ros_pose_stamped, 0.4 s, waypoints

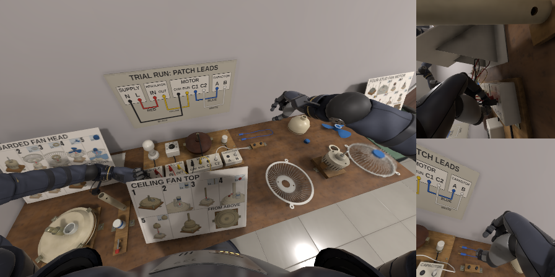R 539 -252 371, 30 26 -92, 95 -1 31, 14, tips 15 26 125, 15 68 126, 7 43 74, -10 40 66, -21 40 59. L 437 309 73, 61 -51 -60, 57 81 -11, 0, tips 11 -39 123, 16 -57 127, 7 -45 63, -10 -42 56, -22 -41 51. Base. Head 0 50. Camera 126 -2 712, 64 0 -76, 0 -100 0
right_pose: {position: {x: 0.5387, y: -0.2521, z: 0.3713}, orientation: {x: 0.680, y: 0.704, z: 0.202, w: 0.018}}
right_gripper: {position: 0.0144}
right_thumb: {thumb_x: 0.0150, thumb_y: 0.0261, thumb_z: 0.1248}
right_index: {index_x: 0.0153, index_y: 0.0677, index_z: 0.1259}
right_middle: {middle_x: 0.0066, middle_y: 0.0432, middle_z: 0.0742}
right_ring: {ring_x: -0.0099, ring_y: 0.0401, ring_z: 0.0658}
right_little: {little_x: -0.0212, little_y: 0.0396, little_z: 0.0594}
left_pose: {position: {x: 0.4373, y: 0.3093, z: 0.0727}, orientation: {x: 0.249, y: 0.860, z: -0.179, w: 0.407}}
left_gripper: {position: 0.0000}
left_thumb: {thumb_x: 0.0110, thumb_y: -0.0387, thumb_z: 0.1229}
left_index: {index_x: 0.0157, index_y: -0.0570, index_z: 0.1266}
left_middle: {middle_x: 0.0066, middle_y: -0.0448, middle_z: 0.0631}
left_ring: {ring_x: -0.0097, ring_y: -0.0422, ring_z: 0.0561}
left_little: {little_x: -0.0218, little_y: -0.0414, little_z: 0.0514}
base: {forward: 0.0000, left: 0.0000, turn_left: 0.000}
head: {pan: 0.001, tilt: 0.871}

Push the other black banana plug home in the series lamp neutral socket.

right_pose: {position: {x: 0.5394, y: -0.2502, z: 0.3716}, orientation: {x: 0.680, y: 0.705, z: 0.201, w: 0.019}}
right_gripper: {position: 0.0145}
right_thumb: {thumb_x: 0.0149, thumb_y: 0.0262, thumb_z: 0.1248}
right_index: {index_x: 0.0156, index_y: 0.0676, index_z: 0.1258}
right_middle: {middle_x: 0.0066, middle_y: 0.0433, middle_z: 0.0744}
right_ring: {ring_x: -0.0099, ring_y: 0.0400, ring_z: 0.0658}
right_little: {little_x: -0.0213, little_y: 0.0396, little_z: 0.0587}
left_pose: {position: {x: 0.4409, y: 0.3131, z: 0.0656}, orientation: {x: 0.244, y: 0.864, z: -0.184, w: 0.400}}
left_thumb: {thumb_x: 0.0199, thumb_y: -0.0742, thumb_z: 0.1036}
left_index: {index_x: 0.0249, index_y: -0.0145, index_z: 0.1009}
left_middle: {middle_x: 0.0066, middle_y: -0.0447, middle_z: 0.0628}
left_ring: {ring_x: -0.0099, ring_y: -0.0416, ring_z: 0.0564}
left_little: {little_x: -0.0214, little_y: -0.0414, little_z: 0.0514}
base: {forward: 0.0001, left: 0.0000, turn_left: 0.000}
head: {pan: 0.001, tilt: 0.870}
